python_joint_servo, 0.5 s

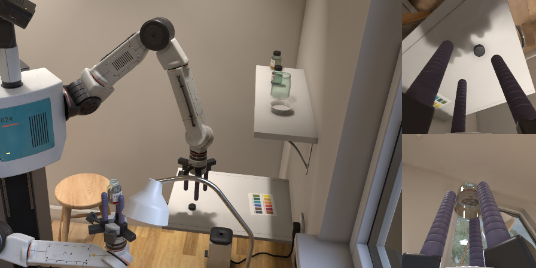R joints 38 -1 123 65 66 -110 -35, 578 83 370, 0 0 100, -35 -94 0, 41. L joints 151 31 -30 117 -15 -27 100, 413 525 107, 0 -1 -100, -91 -41 0, 69. Torso joints 704. Camera 1595 -473 1202, -67 57 -48, 62 78 5
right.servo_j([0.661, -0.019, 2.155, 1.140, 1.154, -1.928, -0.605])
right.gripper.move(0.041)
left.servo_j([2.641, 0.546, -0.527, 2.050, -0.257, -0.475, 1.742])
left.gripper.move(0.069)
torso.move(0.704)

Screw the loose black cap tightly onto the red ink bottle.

right.servo_j([0.661, -0.019, 2.156, 1.141, 1.154, -1.928, -0.604])
right.gripper.move(0.032)
left.servo_j([2.602, 0.596, -0.568, 2.049, -0.292, -0.394, 1.690])
